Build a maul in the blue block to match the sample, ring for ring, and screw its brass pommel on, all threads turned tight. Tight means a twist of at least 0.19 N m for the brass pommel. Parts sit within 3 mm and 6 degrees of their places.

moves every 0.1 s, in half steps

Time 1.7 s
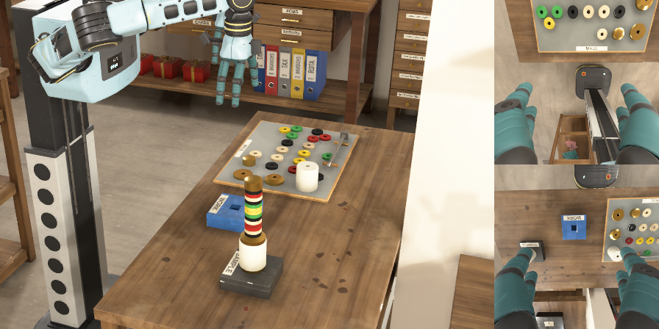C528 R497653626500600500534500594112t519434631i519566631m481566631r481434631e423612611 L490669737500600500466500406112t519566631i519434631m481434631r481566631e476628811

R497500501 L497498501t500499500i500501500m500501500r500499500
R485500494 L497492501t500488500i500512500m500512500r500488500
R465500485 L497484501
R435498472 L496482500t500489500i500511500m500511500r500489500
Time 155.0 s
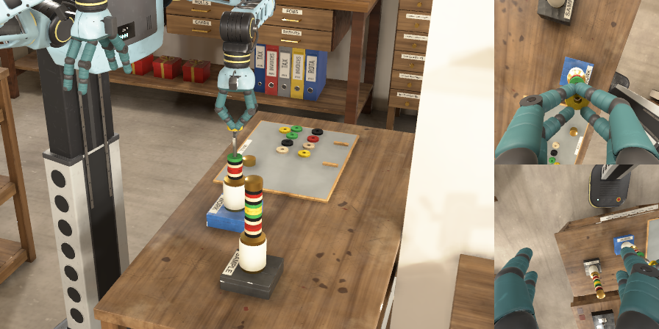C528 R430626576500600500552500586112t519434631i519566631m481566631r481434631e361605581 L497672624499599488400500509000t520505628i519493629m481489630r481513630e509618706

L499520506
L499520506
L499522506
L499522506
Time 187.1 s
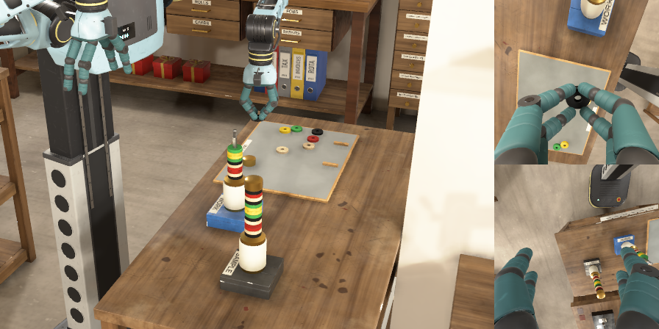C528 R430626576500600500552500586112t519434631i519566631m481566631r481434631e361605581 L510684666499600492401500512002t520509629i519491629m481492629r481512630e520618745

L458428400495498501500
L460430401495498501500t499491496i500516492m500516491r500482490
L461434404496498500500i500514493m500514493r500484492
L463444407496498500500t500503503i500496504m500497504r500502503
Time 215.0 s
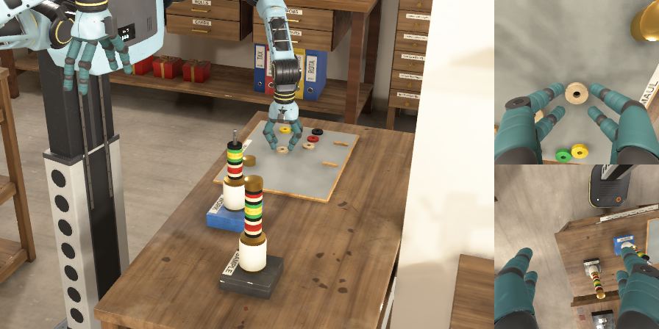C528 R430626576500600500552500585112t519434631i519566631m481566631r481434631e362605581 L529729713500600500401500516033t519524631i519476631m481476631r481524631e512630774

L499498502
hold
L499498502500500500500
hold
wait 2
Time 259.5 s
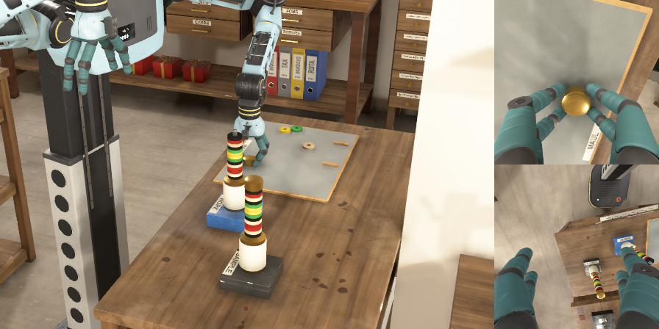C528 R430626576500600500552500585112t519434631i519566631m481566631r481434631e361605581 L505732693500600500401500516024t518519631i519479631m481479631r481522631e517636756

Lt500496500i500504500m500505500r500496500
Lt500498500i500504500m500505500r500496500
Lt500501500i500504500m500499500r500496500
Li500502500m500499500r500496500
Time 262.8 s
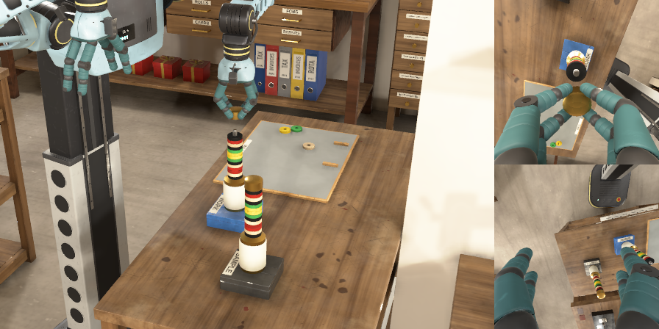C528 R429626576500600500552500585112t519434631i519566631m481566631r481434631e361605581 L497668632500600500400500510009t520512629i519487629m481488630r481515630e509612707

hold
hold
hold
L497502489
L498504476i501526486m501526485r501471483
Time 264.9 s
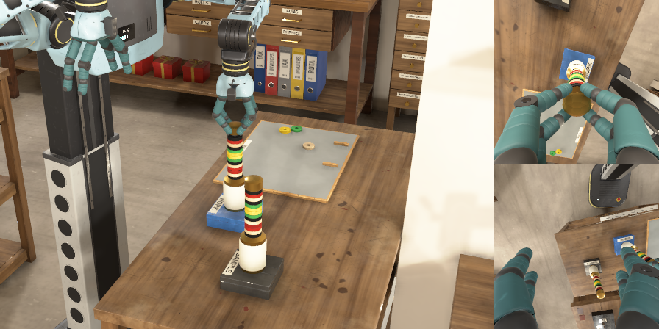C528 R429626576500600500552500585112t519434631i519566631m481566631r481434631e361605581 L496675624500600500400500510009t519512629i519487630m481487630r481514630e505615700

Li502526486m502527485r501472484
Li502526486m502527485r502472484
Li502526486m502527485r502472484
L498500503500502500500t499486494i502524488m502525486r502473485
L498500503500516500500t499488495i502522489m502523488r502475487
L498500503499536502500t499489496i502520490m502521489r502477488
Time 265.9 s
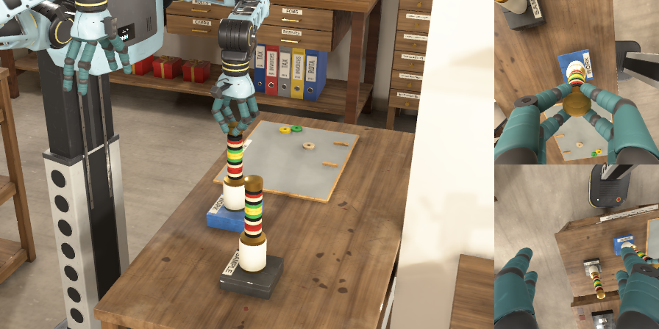C528 R429626576500600500552500585112t519434631i519566631m481566631r481434631e361605581 L496675624500600500421500561010t519512630i519487630m481487630r481515630e505617700

L498500503498628499500t499491497i502517493m502518492r502480491
L498500503500628500500i502517493m502518492r502480491e498506496
L498500503500628500500i502517493m502518492r502480491
L498502503500628500500i502517493m502518492r502480491e497498498
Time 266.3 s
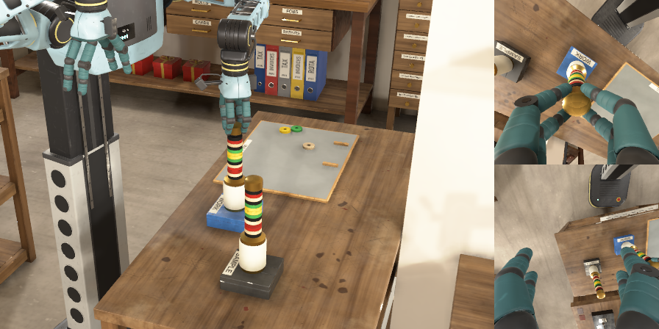C528 R429626576500600500552500586112t519434631i519566631m481566631r481434631e361605581 L496675624500600500487500599010t519513630i519486630m481487630r481515630e505617700

L499502502498628499500i502517493m502518492r502480491
L501500503498628499500i502517493m502518492r502480491
L501500503500630500500i502517493m502518492r502480491
L500502504500630500500i502517493m502518492r502480491e499506495
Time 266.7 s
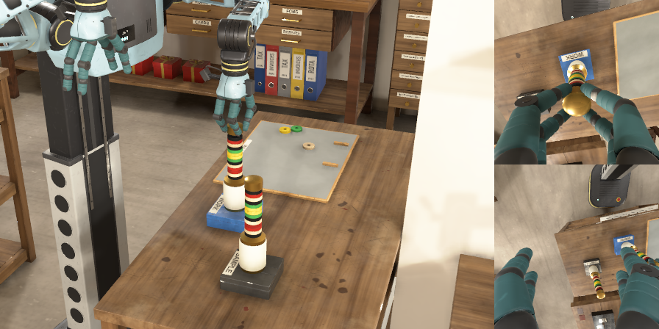C528 R429626576500600500552500585112t519434631i519566631m481566631r481434631e362605581 L496675624500600500562500579010t519513630i519486630m481487630r481515630e505618700

L498502503500628500500i502517493m502518492r502480491
L498502503498628499500i502517493m502518492r502480491
L498502503498628499500i502517493m502518492r502481491e498500499
L498502503498628499500i502517493m502518492r502481491
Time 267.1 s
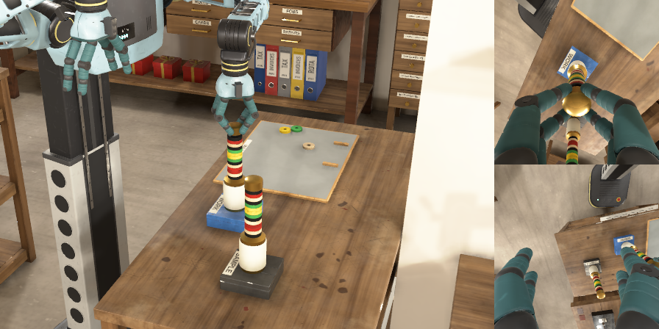C528 R429626576500600500552500586112t519434631i519566631m481566631r481434631e361605581 L496675624500600500599500512010t519513630i519486630m481487630r481515630e505618700

L499502502500628500500i502517493m502517492r502480491
L499502502500628500500i502517493m502517492r502480491
L498502503498628499500i502517493m502517492r502481491e500504500
L500502504497628501500i502517493m502518492r502481491
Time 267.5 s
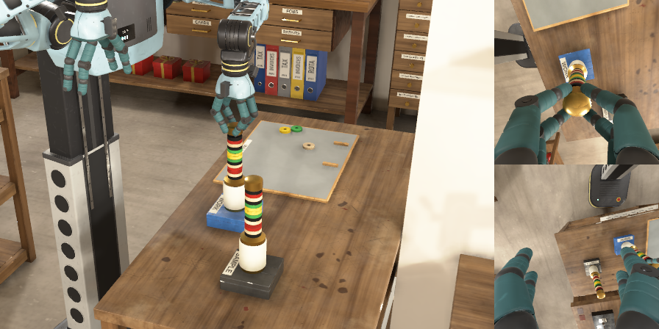C528 R429626576500600500552500585112t519434631i519566631m481566631r481434631e362605581 L496675624500600500578500438010t519513630i519486630m481487630r481515630e505619700

L500502504497630501500i502517493m502517492r502481491e501500498
L500502504500622500500i502517493m502517492r502480491
L498502503498586499500i502517493m502517492r502480491
Li502517493m502517492r502481491
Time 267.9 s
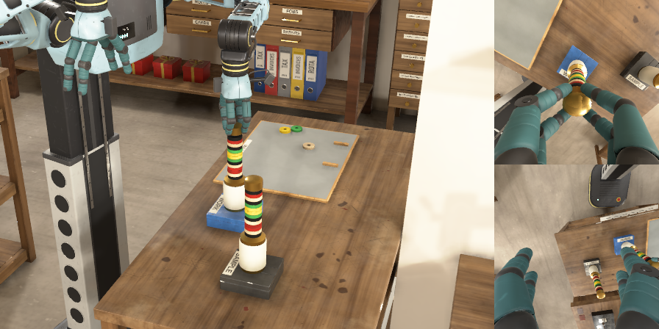C528 R430626576500600500552500586112t519434631i519566631m481566631r481434631e361605581 L496675624500600500523500403010t519513630i519486630m481487630r481515630e505619700

Li502517493m502517492r502481491
Li502517493m502517492r502481491
Li502517493m502517492r502480491
L498498503500500500500i502517493m502517492r502480491
Li502517492m502517492r502481490
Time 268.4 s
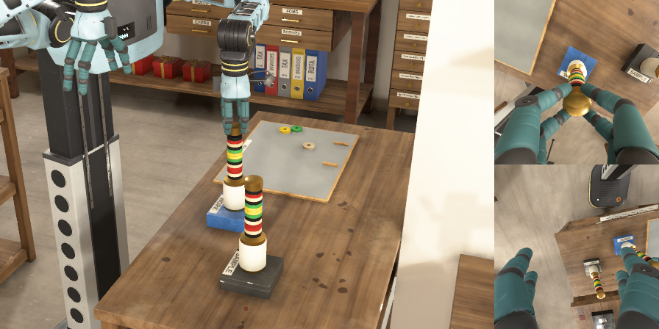C528 R429626576500600500552500585112t519434631i519566631m481566631r481434631e361605581 L496675624501600500512500401010t519513630i519486630m481487630r481515630e505619701

Li502517492m502517492r502480491
Li502517492m502517492r502480491
Li502517492m502517492r502480490
Li502517492m502517492r502480490
Li502517492m502517492r502480490
Li502517492m502517492r502480490
Lt499492497i502516493m502517493r502481491
Lt499496499i501508497m501508497r501491497
L500502504500496500500t500501500i500499500m500499500r500501500
L501502503499492502500t500502500i500498500m500498500r500502500
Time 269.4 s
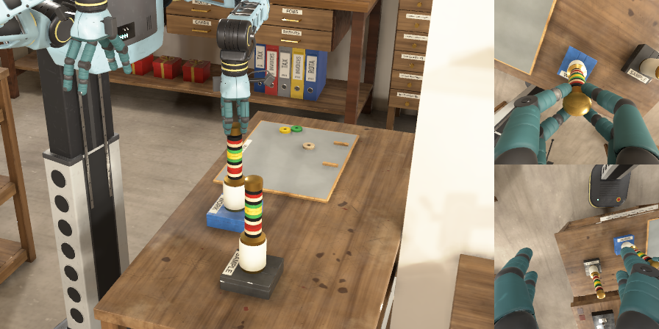C528 R429626576500600500552500585112t519434631i519566631m481566631r481434631e361605581 L496675624501600500514500401012t519514630i519485630m481485630r481516630e505619701

L501502503499488502500t500504500i500496500m500496500r500504500
L499502502501462503500t500509500i500492500m500492500r500508500
L498500503502424501500t499510500i500491500m500491500r500509500
L498498503500390500500t499507501i500494501r500505501
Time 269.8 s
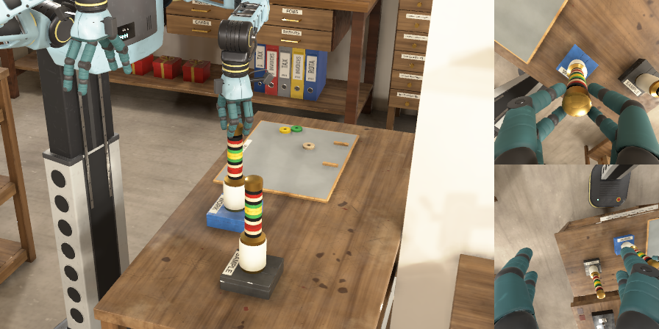C528 R430626576500600500552500585112t519434631i519566631m481566631r481434631e361605581 L496675624500600500542500409030t519523630i519477630m481478631r481524630e505619700

L498498503501374498500t500502501m500497501r500501501e499496497
L498498503500370500500
L500498504502370501500
L500498504502370501500
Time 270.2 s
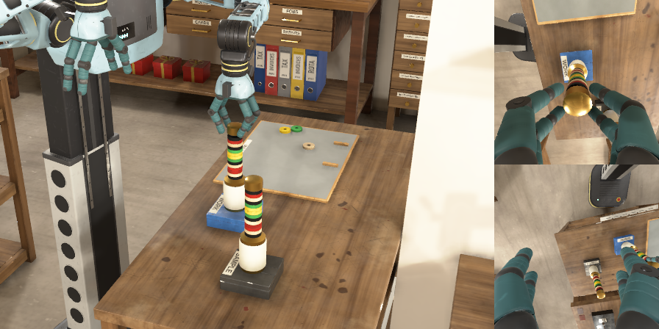C528 R429626576500600500552500585112t519434631i519566631m481566631r481434631e361605581 L496675624500600500594500467032t519524631i519476631m481476631r481524631e505619701

L501498503502370501500e499498495
L499500502500368500500
L499498502500368500500
L498498503500370500500e499500495
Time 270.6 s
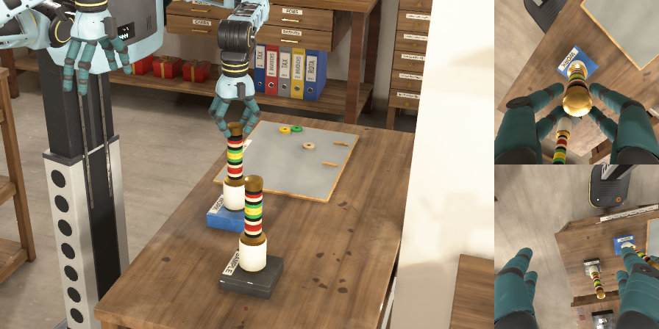C528 R429626576500600500552500585112t519434631i519566631m481566631r481434631e361605581 L496675624500600500589500545032t519524631i519476631m481476631r481524631e505619700

L500498504502370501500
L500498504502370501500e499498497
L500498504500370500500
L500498504500370500500e500498500
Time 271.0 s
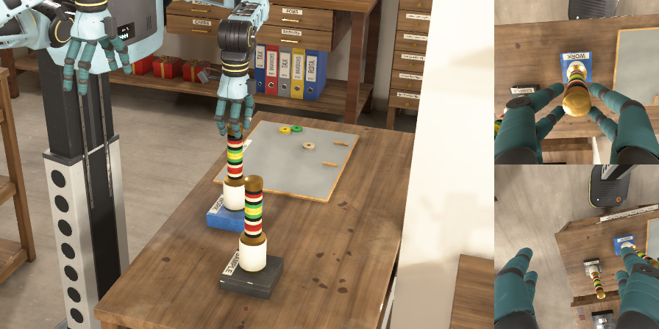C528 R429626576500600500552500585112t519434631i519566631m481566631r481434631e361605581 L496675624500600500539500592032t519524631i519476631m481476631r481524631e505619700

L500498504500368500500
L498498503500368500500e499498497
L498498503500370500500
L498498503500370500500e499496497
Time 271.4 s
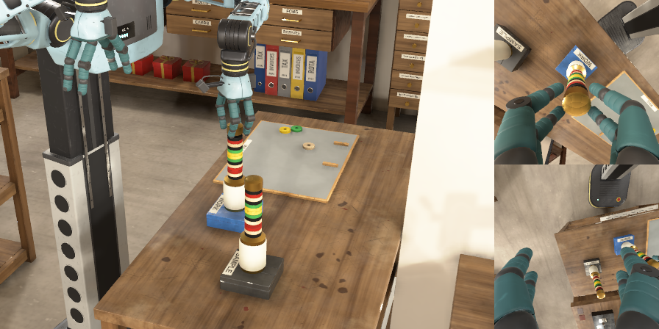C528 R429626576500600500552500585112t519434631i519566631m481566631r481434631e361605581 L496675624500600500461500592032t519524631i519476631m481476631r481524631e505619700

L500500504500370500500
L500498504500368500500
Re502498501 L500498504500370500500e498498496
L498498503500370500500
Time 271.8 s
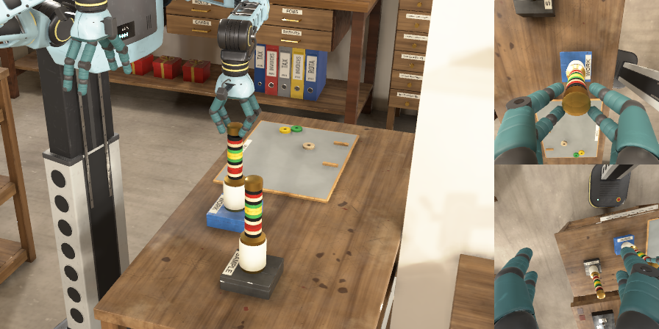C528 R430626576500600500552500585112t519434631i519566631m481566631r481434631e361605581 L496675624500600500403500526032t519524631i519476631m481476631r481524631e505618700

L499498502500370500500
Re502498501 L499498502500370500500e498496496
L498498503500368500500
L500498504500368500500
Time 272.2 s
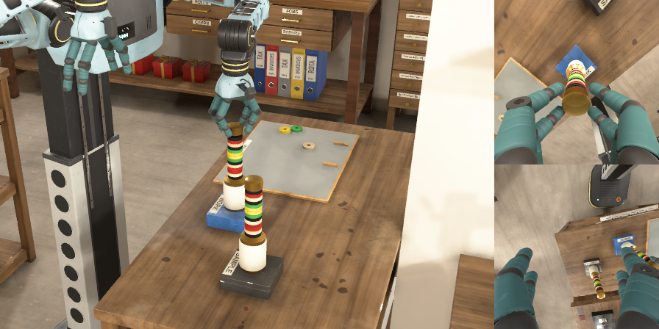C528 R429626576500600500552500585112t519434631i519566631m481566631r481434631e361605581 L496675624500600500414500448032t519524631i519476631m481476631r481524631e505618700

L500498504500370500500e498496499
L500498504500398500500
L498498503500440500500
hold
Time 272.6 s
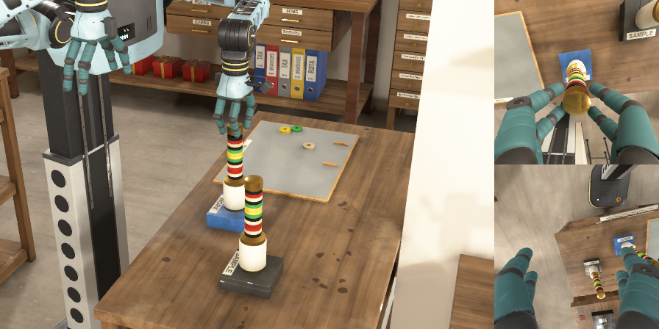C528 R429626576500600500552500585112t519434631i519566631m481566631r481434631e361605581 L496674624500600500455500411032t519524631i519476631m481476631r481524631e505617701

hold
hold
Lt500498500i500502500m500502500r500498500
L500500504500504500500t500495500i500506500m500506500r500495500
L500500504500506500500t500495500r500495500
